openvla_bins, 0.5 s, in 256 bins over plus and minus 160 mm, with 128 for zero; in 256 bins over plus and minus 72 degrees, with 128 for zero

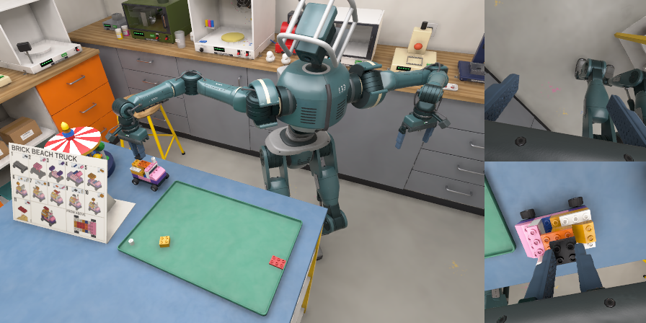R -409 -32 1226, 4 75 66, -90 -25 35, 24. L 658 -75 1194, 6 75 65, -96 21 -16, 110. Base. Camera 906, -5 -75 -66

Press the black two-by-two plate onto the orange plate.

130 138 136 127 128 128 31 128 128 128 128 128 128 255 128 128 128
